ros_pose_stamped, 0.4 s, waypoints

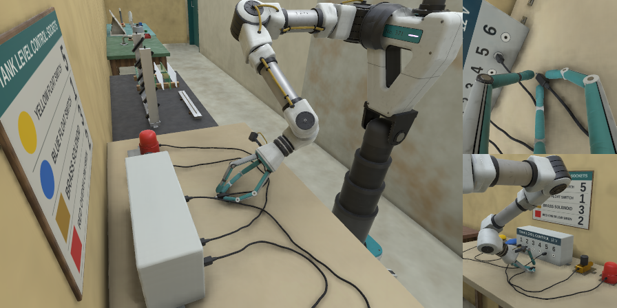R 581 8 17, 82 -2 -57, -57 2 -82, 23, tips 0 -18 199, 15 9 199, -15 9 199. Base. Camera 793 578 535, -32 -78 -53, -93 36 3
pose: {position: {x: 0.5811, y: 0.0080, z: 0.0172}, orientation: {x: -0.619, y: 0.636, z: -0.330, w: 0.323}}
gripper: {position: 0.0227}
thumb: {thumb_x: 0.0000, thumb_y: -0.0178, thumb_z: 0.1995}
index: {index_x: 0.0153, index_y: 0.0090, index_z: 0.1993}
middle: {middle_x: -0.0153, middle_y: 0.0088, middle_z: 0.1995}
base: {forward: 0.0000, left: 0.0000, turn_left: 0.000}

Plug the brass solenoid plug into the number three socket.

pose: {position: {x: 0.5803, y: 0.0079, z: 0.0057}, orientation: {x: -0.619, y: 0.636, z: -0.330, w: 0.323}}
gripper: {position: 0.0073}
thumb: {thumb_x: 0.0000, thumb_y: -0.0091, thumb_z: 0.1994}
index: {index_x: 0.0084, index_y: 0.0051, index_z: 0.1998}
middle: {middle_x: -0.0077, middle_y: 0.0051, middle_z: 0.1999}
